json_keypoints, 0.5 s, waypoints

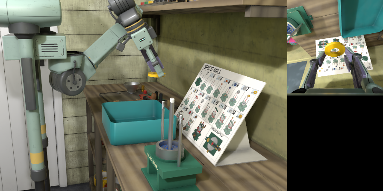R 512 -243 287, 50 0 -87, 16 98 9, 56. Base. Camera 194 -1147 448, 28 93 -25, 96 -28 1
{"arm": {"points": [452.3, -243.1, 391.6, 505.8, -280.6, 283.9, 518.2, -205.6, 291.0]}, "base": [0.0, 0.0, 0.000]}

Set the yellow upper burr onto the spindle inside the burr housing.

{"arm": {"points": [423.1, -442.8, 416.1, 477.3, -477.1, 309.2, 488.6, -410.4, 315.1]}}
